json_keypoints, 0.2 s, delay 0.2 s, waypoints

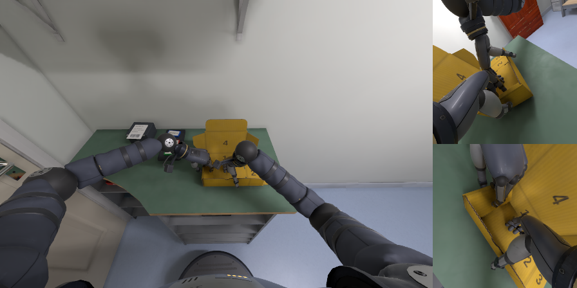R 459 -84 882, -28 -11 -95, 88 36 -30, 90, tips 15 -6 125, 20 103 124, 4 95 125, -12 93 122, -27 93 108. L 490 33 895, 0 -17 -99, 3 99 -17, 15, tips 15 -28 124, 15 -71 125, 6 -45 69, -10 -40 63, -21 -39 57. Base. Head -2 47. Camera 125 -4 1462, 68 -3 -73, -4 -100 0
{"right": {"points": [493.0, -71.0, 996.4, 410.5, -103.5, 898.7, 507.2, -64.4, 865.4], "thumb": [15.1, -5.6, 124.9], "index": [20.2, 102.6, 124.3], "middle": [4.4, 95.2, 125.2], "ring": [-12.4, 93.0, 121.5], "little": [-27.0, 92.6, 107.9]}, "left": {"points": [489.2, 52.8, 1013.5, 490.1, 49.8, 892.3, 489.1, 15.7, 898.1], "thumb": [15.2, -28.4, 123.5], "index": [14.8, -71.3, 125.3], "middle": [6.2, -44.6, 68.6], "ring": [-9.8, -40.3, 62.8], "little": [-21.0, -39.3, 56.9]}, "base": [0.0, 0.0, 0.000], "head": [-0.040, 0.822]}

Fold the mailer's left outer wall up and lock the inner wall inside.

{"right": {"points": [495.7, -70.1, 981.1, 409.4, -105.1, 888.5, 501.6, -67.8, 849.9], "thumb": [14.4, -4.2, 125.1], "index": [21.0, 98.2, 125.5], "middle": [4.4, 95.4, 125.2], "little": [-27.3, 94.3, 107.8]}, "left": {"points": [492.7, 54.2, 1007.3, 491.8, 44.0, 887.3, 491.3, 23.2, 890.9], "thumb": [16.2, -41.5, 120.0], "index": [16.9, -55.8, 121.8], "middle": [6.2, -43.4, 71.0], "ring": [-9.8, -40.3, 64.3], "little": [-21.4, -39.3, 57.6]}, "base": [0.1, 0.0, 0.000]}
